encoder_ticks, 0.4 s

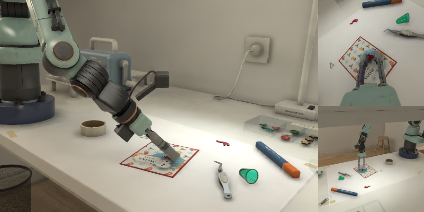R joints 22 66 11 91 -37 15 108, 462 62 24, 28 66 -70, 92 -39 0, 18. Camera 805 -359 250, -64 73 -25, 74 67 4
2301,2801,2174,3080,1627,2221,3274,18

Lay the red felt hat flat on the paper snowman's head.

2301,2813,2175,3072,1627,2220,3272,16
